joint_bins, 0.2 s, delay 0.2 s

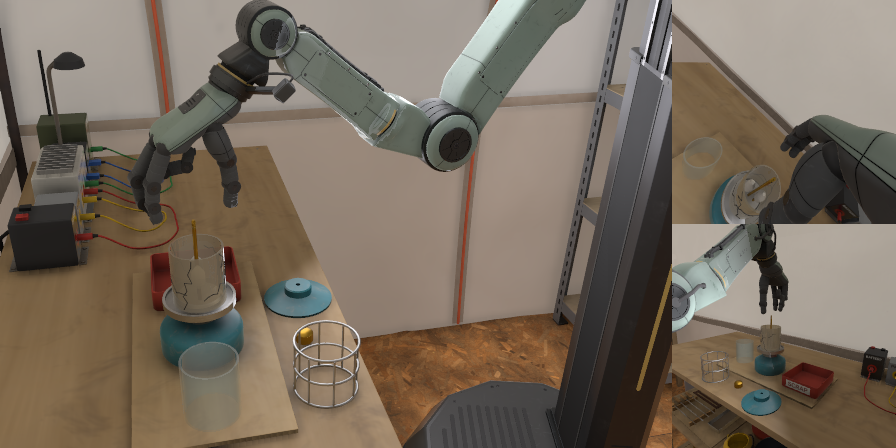R joints -25 29 100 1 -92 -2, 650 299 261, 0 0 -100, 88 47 0, 90, tips 20 2 149, 31 110 150, 8 110 150, -13 48 79. Torso joints 655. Base. Camera 406 1183 698, 4 -89 -46, -100 -6 2

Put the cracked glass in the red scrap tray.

127 122 121 127 141 130 199 128 128 128 128 128 128 128 128 128 128 128 128 128 128 128 128
